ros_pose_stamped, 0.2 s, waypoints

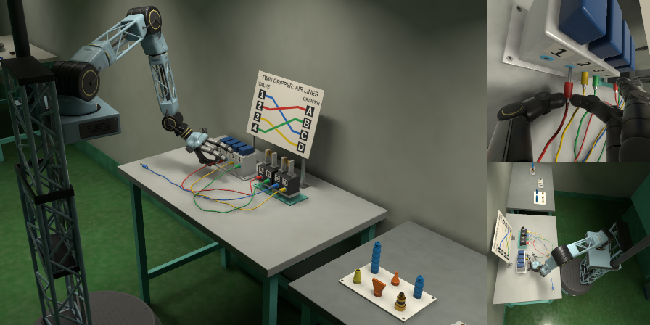R 692 109 63, 53 -51 -67, 13 -74 66, 7, tips 0 -18 159, 30 94 177, 0 13 161, -30 95 176. Base. Camera -448 -1943 1116, 48 77 -41, 85 -53 0
pose: {position: {x: 0.6915, y: 0.1092, z: 0.0629}, orientation: {x: 0.901, y: 0.158, z: 0.239, w: 0.325}}
gripper: {position: 0.0073}
thumb: {thumb_x: 0.0000, thumb_y: -0.0176, thumb_z: 0.1593}
index: {index_x: 0.0303, index_y: 0.0944, index_z: 0.1765}
middle: {middle_x: 0.0000, middle_y: 0.0130, middle_z: 0.1610}
ring: {ring_x: -0.0303, ring_y: 0.0953, ring_z: 0.1758}
base: {forward: 0.0000, left: 0.0000, turn_left: 0.000}

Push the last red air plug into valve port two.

pose: {position: {x: 0.6975, y: 0.1102, z: 0.0627}, orientation: {x: 0.901, y: 0.159, z: 0.239, w: 0.324}}
gripper: {position: 0.0000}
thumb: {thumb_x: 0.0000, thumb_y: 0.0007, thumb_z: 0.1471}
index: {index_x: 0.0303, index_y: 0.0941, index_z: 0.1764}
middle: {middle_x: 0.0000, middle_y: -0.0145, middle_z: 0.1418}
ring: {ring_x: -0.0303, ring_y: 0.0950, ring_z: 0.1759}
base: {forward: -0.0001, left: 0.0000, turn_left: 0.000}
